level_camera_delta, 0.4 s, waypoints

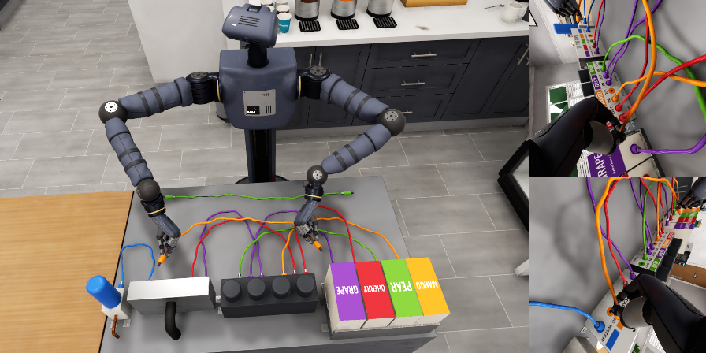R -370 1081 522, -33 64 -70, 93 34 -13, 0, tips 14 47 122, 15 64 127, 7 45 63, -10 43 56, -22 42 51. L 150 1080 565, 42 61 -67, 89 -12 45, 0, tips 15 -39 123, 16 -57 126, 7 -45 63, -10 -43 56, -22 -42 51. Base. Camera 2052, -1 79 62, 100 2 0

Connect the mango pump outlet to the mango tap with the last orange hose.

R498524473514480479500t507534477i512447469m500500500r500499500l500500500 L363519460519544498500t506460475i510545471r500500500l500500500 B500500500
